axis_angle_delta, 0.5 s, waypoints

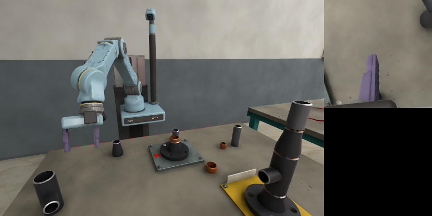R 737 -196 165, 42 -1 -91, 1 -100 2, 66. Base. Camera 1163 -113 406, -91 28 -32, 29 96 0

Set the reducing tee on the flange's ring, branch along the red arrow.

position: 1.8 -10.0 -1.8; rotation: 0.03 -0.01 1.00 23.6
base: 0.0 0.0 0.0
